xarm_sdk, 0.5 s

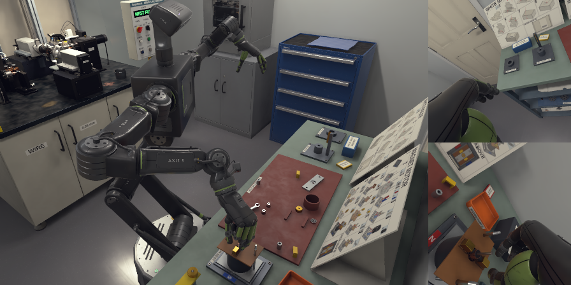R 346 -547 124, -16 -35 -92, 91 -42 0, 10, tips 15 30 124, 15 65 125, 6 44 74, -10 41 65, -22 40 59. L 333 302 306, 0 0 -100, -100 0 0, 96, tips 15 12 123, 21 -106 124, 4 -106 125, -13 -107 122, -28 -104 102. Base. Camera 376 -1083 775, -13 84 -53, 99 15 -1
right.set_servo_cartesian([345.7, -546.6, 124.0, 179.8, 22.7, 64.8])
right.set_gripper_position(87)
right.move_thumb(14.6, 29.6, 123.8)
right.move_index(15.1, 65.1, 125.3)
right.move_middle(6.0, 43.7, 73.9)
right.move_ring(-9.7, 41.0, 65.0)
right.move_little(-21.8, 40.1, 58.5)
left.set_servo_cartesian([332.5, 301.8, 306.4, 179.9, 0.0, -89.9])
left.set_gripper_position(850)
left.move_thumb(15.0, 12.0, 123.1)
left.move_index(21.1, -105.7, 124.2)
left.move_middle(4.0, -106.2, 125.3)
left.move_ring(-12.6, -106.9, 121.5)
left.move_little(-28.2, -104.4, 102.2)
base.move(0.0, 0.0, 0.0)

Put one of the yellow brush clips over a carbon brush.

right.set_servo_cartesian([347.9, -542.5, 139.9, 179.9, 22.7, 64.3])
right.set_gripper_position(143)
right.move_thumb(15.5, 22.5, 124.7)
right.move_index(15.2, 71.1, 125.3)
right.move_middle(5.8, 43.9, 74.3)
right.move_ring(-9.8, 40.5, 65.3)
right.move_little(-21.3, 39.5, 59.1)
left.set_servo_cartesian([332.7, 302.0, 306.2, 179.9, 0.0, -89.9])
base.move(0.1, 0.1, 0.0)
